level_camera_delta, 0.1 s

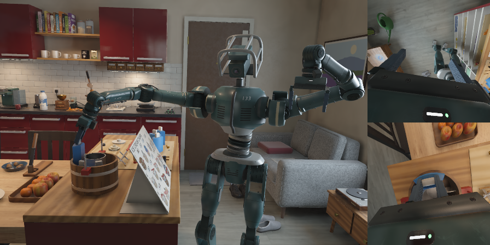R -475 336 1195, -42 91 -1, -4 -1 100, 29. L 491 139 1052, 0 100 0, -91 0 41, 110. Base. Camera 564, 1 20 98, 100 -3 0

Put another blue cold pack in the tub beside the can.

R500508500500500500486 L500500500 B500500500
